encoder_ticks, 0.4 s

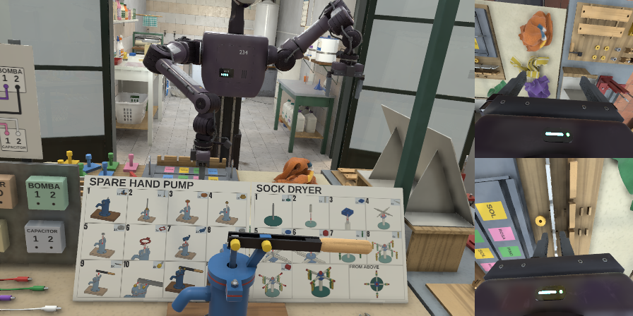R joints 90 19 -116 72 -65 7 -126, 550 -123 99, 0 0 -100, 100 1 0, 23. L joints -2 136 6 109 -75 44 118, 400 409 421, 0 0 -100, 0 100 0, 110. Torso joints 831. Base. Camera 1864 -144 664, -94 10 -34, 8 99 8
3067,2267,731,2867,1307,2129,614,23,2027,3591,2115,3284,1199,2544,3392,110,831,0,0,2048

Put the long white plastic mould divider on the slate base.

3042,2255,721,2839,1328,2124,604,23,2026,3591,2116,3283,1199,2545,3392,110,831,0,0,2048
